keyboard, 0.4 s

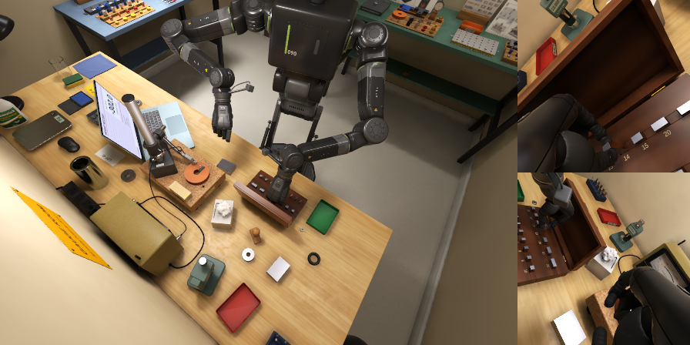R -90 751 652, 0 100 0, 3 0 -100, 15, tips 17 26 107, 17 68 108, 7 44 74, -10 40 66, -22 39 60. L 107 887 445, 17 98 10, 56 -18 81, 0, tips 16 -37 124, 16 -56 126, 7 -45 63, -10 -43 56, -22 -42 51. Base. Camera 1712, 4 84 54, 100 -4 0

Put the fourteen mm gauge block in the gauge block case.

L> d1 f3 s4
